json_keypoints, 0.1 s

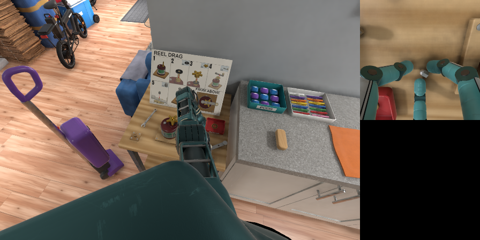R 309 442 16, 0 0 -100, -39 92 0, 25, tips 0 -21 152, 18 10 153, -18 10 152. Base. Head 66 54. Camera 60 67 751, 24 54 -81, 91 -41 0
{"arm": {"points": [308.5, 442.5, 136.5, 317.7, 421.6, 16.6, 300.4, 462.6, 16.4], "thumb": [0.0, -20.7, 152.4], "index": [17.8, 10.3, 152.6], "middle": [-17.7, 10.2, 152.3]}, "base": [0.0, 0.0, 0.000], "head": [1.150, 0.942]}

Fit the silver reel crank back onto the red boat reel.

{"arm": {"points": [308.5, 442.2, 134.6, 317.5, 421.6, 14.6, 300.4, 462.5, 14.5], "index": [17.9, 9.9, 152.7], "middle": [-17.8, 9.8, 152.3]}}
